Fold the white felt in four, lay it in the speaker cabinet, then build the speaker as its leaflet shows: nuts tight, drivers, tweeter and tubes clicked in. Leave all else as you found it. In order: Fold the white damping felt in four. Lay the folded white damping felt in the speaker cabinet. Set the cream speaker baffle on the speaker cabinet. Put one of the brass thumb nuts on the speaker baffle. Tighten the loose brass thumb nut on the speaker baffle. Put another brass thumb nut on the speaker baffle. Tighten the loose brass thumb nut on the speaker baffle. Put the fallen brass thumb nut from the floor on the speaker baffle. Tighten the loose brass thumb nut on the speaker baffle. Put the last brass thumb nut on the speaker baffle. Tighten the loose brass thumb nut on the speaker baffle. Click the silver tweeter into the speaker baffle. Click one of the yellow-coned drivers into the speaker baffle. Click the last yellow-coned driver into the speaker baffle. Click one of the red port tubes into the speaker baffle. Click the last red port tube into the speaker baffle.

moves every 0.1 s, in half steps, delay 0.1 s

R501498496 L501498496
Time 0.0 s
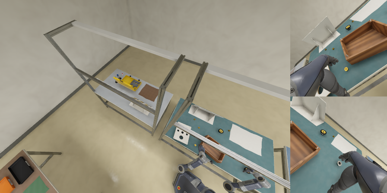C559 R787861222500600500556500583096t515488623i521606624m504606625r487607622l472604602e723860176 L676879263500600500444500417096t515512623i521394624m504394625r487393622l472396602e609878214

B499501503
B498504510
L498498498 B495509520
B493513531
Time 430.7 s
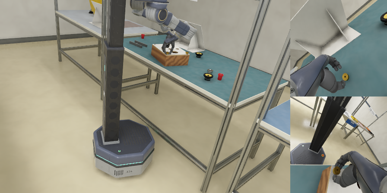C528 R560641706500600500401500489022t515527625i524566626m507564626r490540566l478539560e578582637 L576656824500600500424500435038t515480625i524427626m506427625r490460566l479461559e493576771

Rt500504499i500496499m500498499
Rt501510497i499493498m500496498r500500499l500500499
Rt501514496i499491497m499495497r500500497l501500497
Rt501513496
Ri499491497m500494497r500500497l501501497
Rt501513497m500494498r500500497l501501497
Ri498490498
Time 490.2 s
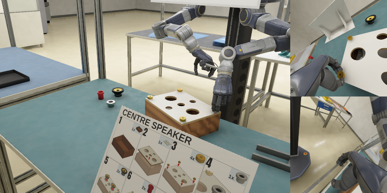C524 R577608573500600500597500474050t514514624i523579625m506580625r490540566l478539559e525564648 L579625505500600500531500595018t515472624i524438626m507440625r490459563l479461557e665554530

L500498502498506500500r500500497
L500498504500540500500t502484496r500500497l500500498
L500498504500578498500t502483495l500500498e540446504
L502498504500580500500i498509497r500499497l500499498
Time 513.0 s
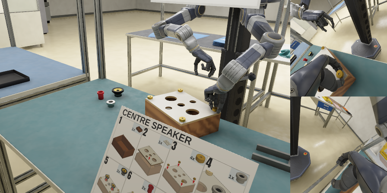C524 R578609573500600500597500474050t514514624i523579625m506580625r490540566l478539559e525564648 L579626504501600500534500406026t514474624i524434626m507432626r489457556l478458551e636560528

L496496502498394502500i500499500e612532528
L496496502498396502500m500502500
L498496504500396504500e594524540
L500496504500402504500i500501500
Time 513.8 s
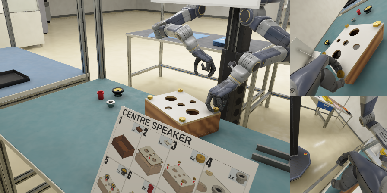C524 R578609573500600500597500474050t514514624i523579625m506580625r490540566l478539559e525564648 L579626504501600500597499523027t514475624i524433626m507433625r489457556l478458551e674570541

L500498502498414500500t500499500r500502503l501502503e486550528
L500498502500412500500r500501503l501503504
L500498500500406500500r500501506l500501504
L500498500498406500500l500500503
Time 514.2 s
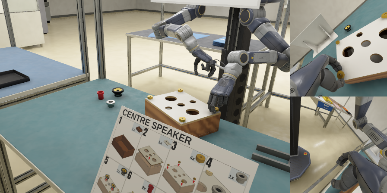C524 R577608573500600500597500474050t514514624i523579625m506580625r490540566l478539559e525564648 L578625504500600501563500578028t514475624i524432626m507432626r490459559l478460554e671582548

L502498502498440500500t501499500r500501505l500500503
L502498504500478498500r500500502
L502500502500496498500r500500502
L502500502l501500501e498492492
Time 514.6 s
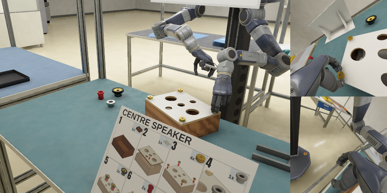C524 R577609573500600500597500474050t514514624i523579625m506580625r490540566l478539559e525564648 L578625504499600500531500595028t515475624i524432626m507432626r490459564l478460558e663589550

hold
hold
Lt500500501i499505500m500505500r500500501l500500501
Lt500501500i499506500
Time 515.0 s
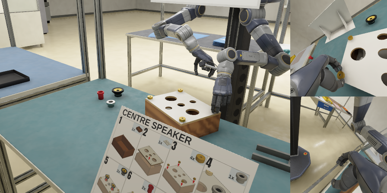C524 R577609573500600500597500474050t514514624i523579625m506580625r490540566l478539559e525564648 L578625504500600500531500595028t515475624i524432626m507432626r490459565l479460559e663588549

Li500506500m500506500
Li500506500m500506500
Li500506500m500506500
Li500501500m500506500
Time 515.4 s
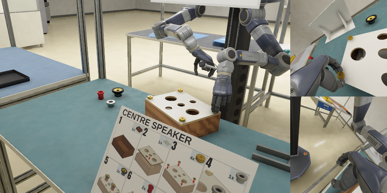C524 R577609573500600500597500474050t514514624i523579625m506580625r490540566l478539559e525564648 L578625504500600500531500595022t515476624i524438626m507439626r490459566l478461559e663588549

Lt500495499i499504498m499502498
Lt501488498i499506497m499504497r500500498l501500498
Lt501482496i498510497m499507496r500500497
Lt501488498i499508498m500505498l501500497
Lm500505498r500500497
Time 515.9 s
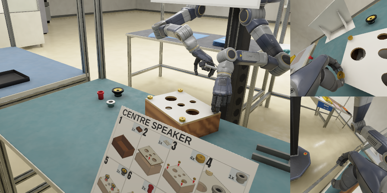C524 R577609573500600500597500474050t514514624i523579625m506580625r490540566l478539559e525564648 L578625504500600500531500595018t515473624i524439626m506441625r490459564l479460558e663588549

Lr500500497l501500498
L500498504500498500500t501490497l501500498
Lr500500497l500500498
L500498504500508500500
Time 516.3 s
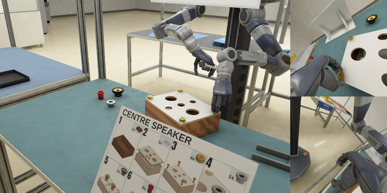C524 R577609573500600500597500474050t514514624i523579625m506580625r490540566l478539559e525564648 L578625504500600500531500595018t515474624i524439626m506441625r490460561l479460555e663588549

L500498504500544500500r500499497l500500498
L502498504500582500500
L502498504500594500500t501488497i498508497r500499497l500499498e554446482
L502498504500592500500t501486497i498510497m500507497r500499498
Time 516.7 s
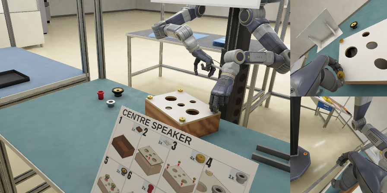C524 R577609573500600500597500474050t514514624i523579625m506580625r490540566l478539559e525564648 L578625504500600500566500575018t515473624i524439626m506441625r490459558l479460553e669585549

L504498504500586500500t501485496i498511496
L504498502500582500500r500499499l500499499
L504498502500582500500m499508497r500499499
L504498502500586500500l500499499
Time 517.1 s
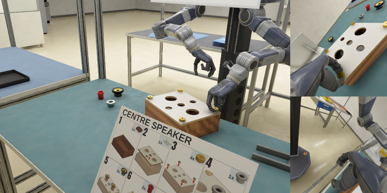C524 R577609573500600500597500474050t514514624i523579625m506580625r490540566l478539559e525564648 L578625504501600500598499521018t515473624i525439626m507440625r490458556l478459551e674573543

L504498500500590500500
L504498500500594500500
L504498500500598500500e414470454
L504498500500602500500
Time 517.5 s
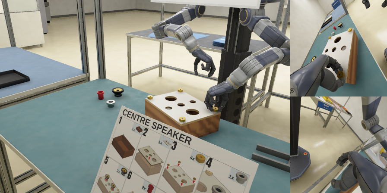C524 R577608573500600500597500474050t514514624i523579625m506580625r490540566l478539559e525564648 L578625505500600500589500455017t516472624i525439626m506441625r490457556l478458551e664571536

L504498498500604500500
L504498498500602498500
L504498498498602498500t499487496i497513495e378456482
L504498498498602498500
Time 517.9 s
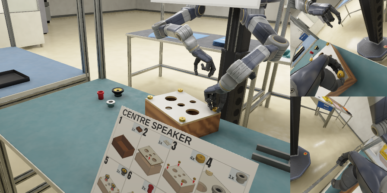C524 R577609573500600500597500474050t514514624i523579625m506580625r490540566l478539559e525564648 L578625505499600500533501406017t516472624i525438626m505440625r490457556l478458551e642563529

L504496498498598498500
L502496498500564498500
L502496498500524498500
hold
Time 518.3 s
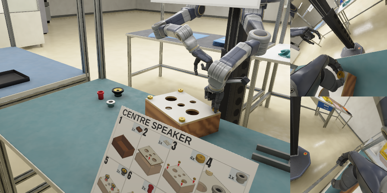C524 R577609573500600500597500474050t514514624i523579625m506580625r490540566l478539559e525564647 L578625504499600501477501403017t515472624i525439625m505441625r490457556l478458551e622557529

hold
L502496498t500489497i498510497m500506497
L500498496498492498500t500496499i499504499m500502499
L500498496498456498500t500501500i500499500m500499500
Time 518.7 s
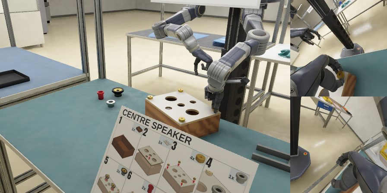C524 R578608573500600500597500474050t514514624i523579625m506580625r490540566l478539559e525564648 L578625504500600501477501403018t515472624i525439626m505440625r490457556l478458551e621557529

L502498498498420500500t500502500i500498500m500499500e576516490
L504498500498402500500t500504500i500498499m500498499
L504498500498396500500m500499499e614532504
L502498502500396500500t500502500m500500499
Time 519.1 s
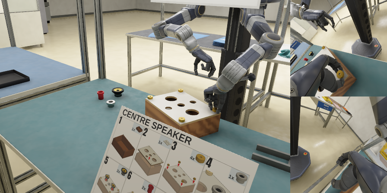C524 R578609573500600500597500474050t514514624i523579625m506580625r490540566l478539559e525564648 L578626503500600500534500406024t515475623i525436625m505435626r490457556l478458551e635561528

L500496502500396500500t500498500i499499500e608536528
L500496502500396502500
L500498502500398502500e592530542
L502498504500400502500m500501500
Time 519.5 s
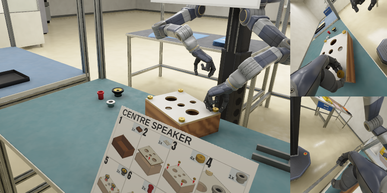C524 R577609573500600500597500474050t514514624i523579625m506580625r490540566l478539559e525564648 L578626503500600500590500456024t515474623i524434625m505435625r490457556l478458551e659568533

L502498504500404500500i500501500
L500496504500410502500e538534540
L500498504500412502500e512560548
L500498504500410500500
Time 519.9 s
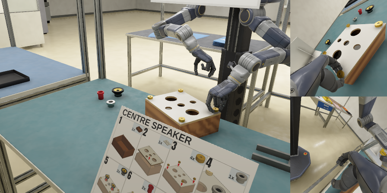C524 R577609573500600500597500474050t514514624i523579625m506580625r490540566l478539559e525564648 L578626504500600500597500525023t515473623i524434625m505436626r490457556l478458551e672574542

L500498502498408498500e480552532
L500498502498406498500
L500498502500402500500
L502498502500414500500
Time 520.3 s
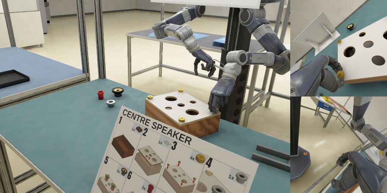C524 R577608573500600500597500474050t514514624i523579625m506580625r490540566l478539559e525564648 L578625503500600500558500581023t514474624i524435625m505436626r490457556l478458551e669586551

L502500502498452498500t501499500e464512496
hold
L502500502
hold
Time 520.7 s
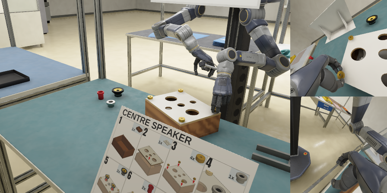C524 R577609573500600500597500474050t514514624i523579625m506580625r490540566l478539559e525564648 L578625503500600499531501595024t515474624i524435625m505436626r490457556l478458551e661591551

Lt500501501i499505500m501505500r500502510l501503509
Lt500502501
Li500505500m501505500
Lt500497500i500501500m500502499
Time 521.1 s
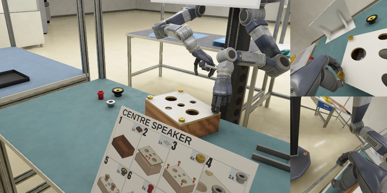C524 R577609573500600500597500474050t514514624i523579625m506580625r490540566l478539559e525564648 L578625503500600499531501595022t515476625i524438626m506439626r490460565l479461559e661591551

Lt501489498i499504499m500504498r500500499l500499499
Lt501483496i498507497m499507496r500500497l501500497
Lt501483495i498508497m499509496
Lt501486496i499508497m500508496r500500497l501499497
Lt501490497i499506498m500506497r500500497l501500497
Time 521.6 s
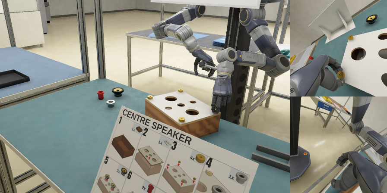C524 R577609573500600500597500474050t514514624i523579625m506580625r490540566l478539559e525564648 L578625503500600500531500595018t515472624i523439625m506439625r490459563l479461557e661591551

hold
L500498504500514500500r500500497l500500498
L500498504500546500500t500490498m500506498l500500498
L502498504502574500500
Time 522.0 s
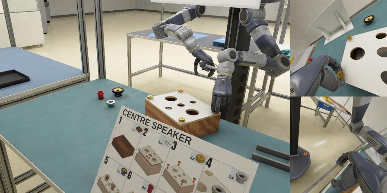C524 R577609573500600500597500474050t514514624i523579625m506580625r490540566l478539559e525564648 L578625503500600500540500592019t515473624i523439625m506439625r490460560l479461554e662590551

L502498504502584500500r500499498l500499498e550454482
L502500504500586500500t500488497i499507498m500507497
L502500504500586500500t500487496i499508497m500508496r499499498
L504500504500586500500t500485496i499509497m500509496l500499499
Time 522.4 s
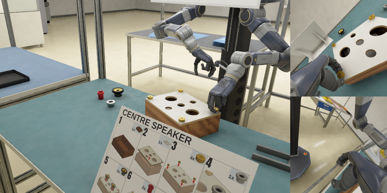C524 R577608573500600500597500474050t514514624i523579625m506580625r490540566l478539559e525564648 L578625503501600500586499551019t515472624i524438625m506439625r491459557l479460552e671582548

L504498504500586500500r499499499
L502496504502574502500
L502496502502540502500r500498499l500499500
hold
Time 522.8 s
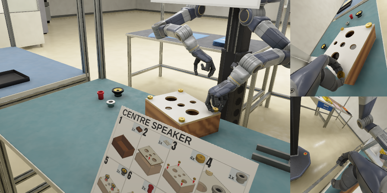C524 R577609573500600500597500474050t514514624i523579625m506580625r490540566l478539559e525564648 L578625503500600500600500497018t515472624i524438625m506439625r490458556l478459551e670575542

L504498504500502500500t499487497i498508498m500508497
Lt499486496i498509497m500509497
hold
L502498502
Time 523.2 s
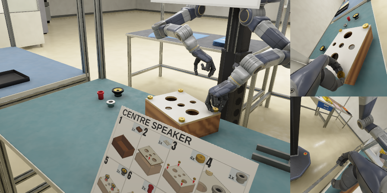C524 R577608573500600500597500474050t514514624i523579625m506580625r490540566l478539559e525564648 L578625503499600500600501495018t515472624i524438625m506439626r490457556l478458551e669575542

Lt500486496m499510496
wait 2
Lt500489497i499507498m500507497
L504498502500492498500t500496499i500502499m500502499
L504498502500462498500t500501500i500499500m500499500
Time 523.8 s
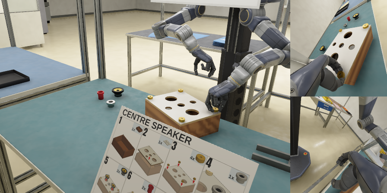C524 R577609573500600500597500474050t514514624i523579625m506580625r490540566l478539559e525564648 L578625503500600500600500496018t515472624i524438625m506439626r490457556l478458551e669575541

L504500502500430498500t500502500i500498500m500498500
L504500504500416500500t500504500i499497500m500497500
L502498504498416500500m500497500
L500498502498416500500t500501500
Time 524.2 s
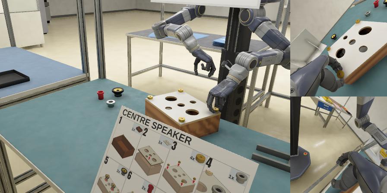C524 R578608573500600500597500474050t514514624i523579625m506580625r490540566l478539559e525564648 L579626504500600500589499545025t514475624i524434626m506435626r490457556l478458551e673578546

L498498502500414500500e466540514
L498498502500414500500
L500496502498420500500
L500498502498448500500t500499500i500499500m500497500r500501502l500501501
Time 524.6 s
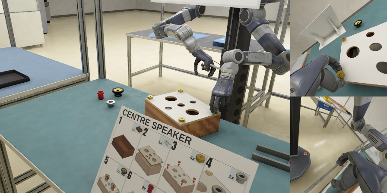C524 R577609573500600500597500474050t514514624i523579625m506580625r490540566l478539559e525564648 L578625503500600500546500589026t515475624i524434625m506434626r490457556l478458551e667587550

Lm500498499r500502505l501502505
L502498502i500498500r500501504l500501503
Li500499500l500501502
Lr500500502l500500502
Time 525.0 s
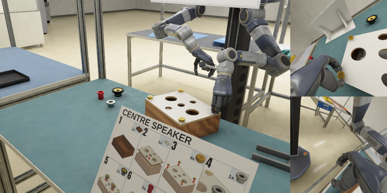C524 R577608573500600500597500474050t514514624i523579625m506580625r490540566l478539559e525564648 L578625503500600500531500595027t515475624i524433625m506432625r490458560l478460554e662590550

hold
Lr500500502
Lr500500502l501500501
Lt500498500i500502500m501502500r500502504l501501503
Lt500496500i500505500m501504500
hold
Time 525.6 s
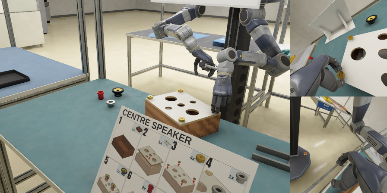C524 R577609573500600500597500474050t514514624i523579625m506580625r490540566l478539559e525564648 L578625503500600500532500595026t515474624i524433625m506433625r490459565l479461558e662589550

Lt500501500i500505500m500504500r500500501l500500501
Li500505500m500504500
Li499500500m500504500
Li500499499m500505500
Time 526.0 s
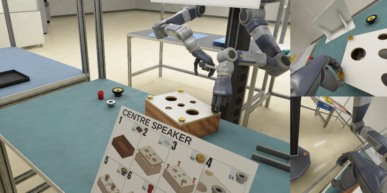C524 R577609573500600500597500474050t514514624i523579625m506580625r490540566l478539559e525564648 L578625503500600500532500595022t514475624i524438626m507438625r490460566l479461559e662589550

Lt501498500i500503499m500501500
Lt501492499i500506499m499502499r500500498l500500499
Lt501489498i499507499m499504498r500500497l501500497
Lt501489497i499507498m499505497
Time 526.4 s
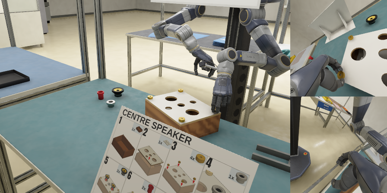C524 R577609573500600500597500474050t514514624i523579625m506580625r490540566l478539559e525564648 L578625503500600500532500595020t515473624i524438626m506439625r490460565l478461559e662589550

Lt501489497i498508498r500500497l501499497
L500500504500498500500r500500497l501500498
Ll500500498
L500498504500502500500m500504499r500500497l500500498
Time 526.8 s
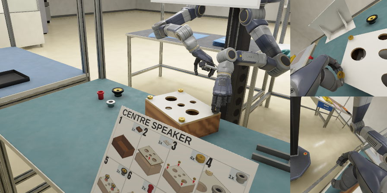C524 R577609573500600500597500474050t514514624i523579625m506580625r490540566l478539559e525564648 L578625503500600500531500595018t514473624i524439626m506440624r490460562l479460555e662590550

L500498504500522500500t502488497i499509497m500505498l500500498e518486494
L500498504500546500500t502489497r500499497l500499498
L502498504500560500500i499508497m500504498l500499498
L502498504500560500500t502488497i499509497m500505498r500499498l500499498
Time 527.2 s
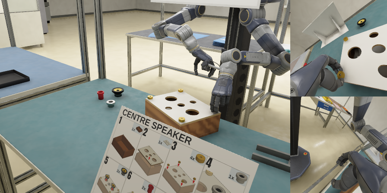C524 R577609573500600500597500474050t514514624i523579625m506580625r490540566l478539559e525564648 L578625503500600500551500586018t514472624i524439626m506440625r490460559l479460553e666587550

L502498504500540500500t501486497i498510497r500499498
L502498504500516500500t501485496i498511497m500506498l500499499
L500498504500504500500i498512496r499499499
Lr499498499
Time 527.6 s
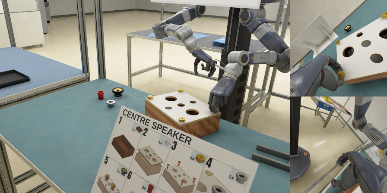C524 R577609573500600500597500474050t514514624i523579625m506580625r490540566l478539559e525564648 L578625503500600500571500571018t514472624i524438626m506440625r490459556l478459551e671583549

hold
L502498502500502500500t502483495m500507497
L502498504500518500500t504473490i496517493m500512494e508484490
L502500504500538500500t504469487i496519492m500514493
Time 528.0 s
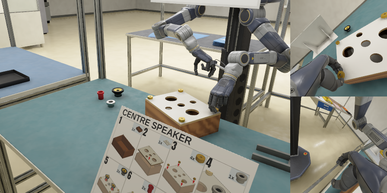C524 R577609573500600500597500474050t514514624i523579625m506580625r490540566l478539559e525564648 L578625503500600500572500569017t514472624i524439626m506440625r490457556l478458551e671583549

L502500504500550500500t504469487i496520492m499514493
L502498504500552500500t504467486i497521491m499514493
L502498504500552500500
L502498504500552500500
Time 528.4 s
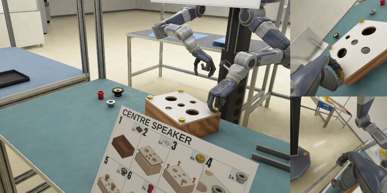C524 R577609573500600500597500474050t514514624i523579625m506580625r490540566l478539559e525564648 L578625503500600500592500539016t514471624i523438626m506440625r490457556l478458551e674577545

L502498504500536500500
L502498504500516500500
hold
hold
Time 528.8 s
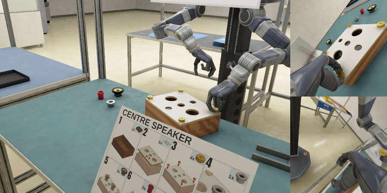C524 R577609573500600500597500474050t514514624i523579625m506580625r490540566l478539559e525564648 L578625503499600500598500519016t515471624i524438626m507440625r490457556l478458551e673575543

L502498504500518500500e492490490
L502498504500536500500
L502498504498544498500
L502498504498542498500
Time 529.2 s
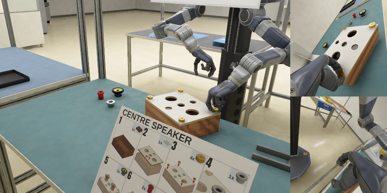C524 R577609573500600500597500474050t514514624i523579625m506580625r490540566l478539559e525564648 L578625503499600500600501502016t515471624i524438626m507440625r490457556l478458551e671574542

L502498504500528500500
hold
Li497523490m499513494
hold
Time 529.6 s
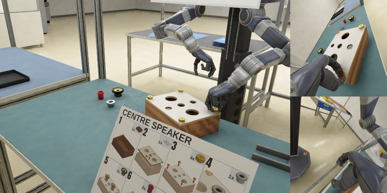C524 R577609573500600500597500474050t514514624i523579625m506580625r490540566l478539559e525564648 L578625503499600500599501486016t517471624i524438626m507441624r490457556l478458551e668573540

L504498506500504500500t500468486
L502498506500520500500i492519492
L502498506500536498500
L502498504500544498500
